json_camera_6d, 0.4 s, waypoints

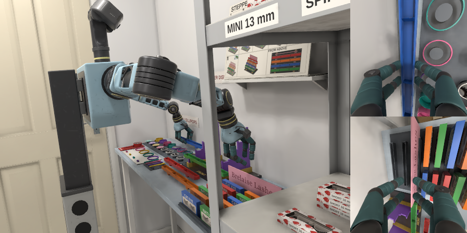R 233 140 940, 42 86 28, -81 50 -31, 16, tips 19 -16 131, 19 16 131, -19 16 131, -19 -16 131. L 69 146 1698, 36 90 26, -84 43 -34, 21, tips 19 18 130, 19 -19 130, -19 -20 130, -19 18 130. Base. Camera 451, -9 -99 -14
{"right": {"position": [0.233, 0.140, 0.940], "rotation": [0.407, 0.101, -0.908, -0.810, 0.500, -0.308], "gripper": 0.016, "thumb": [0.019, -0.016, 0.131], "index": [0.019, 0.016, 0.131], "middle": [-0.019, 0.016, 0.131], "ring": [-0.019, -0.016, 0.131]}, "left": {"position": [0.069, 0.146, 1.698], "rotation": [0.414, 0.094, -0.905, -0.836, 0.434, -0.337], "gripper": 0.021, "thumb": [0.019, 0.018, 0.130], "index": [0.019, -0.019, 0.130], "middle": [-0.019, -0.020, 0.130], "ring": [-0.019, 0.018, 0.130]}, "base": [0.000, 0.000, 0.000]}

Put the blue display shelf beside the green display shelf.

{"right": {"position": [0.233, 0.140, 0.939], "rotation": [0.407, 0.101, -0.908, -0.810, 0.500, -0.307], "gripper": 0.016, "thumb": [0.019, -0.016, 0.131], "index": [0.019, 0.016, 0.131], "middle": [-0.019, 0.017, 0.131], "ring": [-0.019, -0.017, 0.131]}, "left": {"position": [-0.011, 0.107, 1.548], "rotation": [0.415, 0.093, -0.905, -0.862, 0.360, -0.358], "gripper": 0.007, "thumb": [0.019, 0.007, 0.126], "index": [0.019, -0.001, 0.123], "middle": [-0.019, -0.002, 0.123], "ring": [-0.019, 0.000, 0.124]}, "base": [0.000, 0.000, 0.000]}
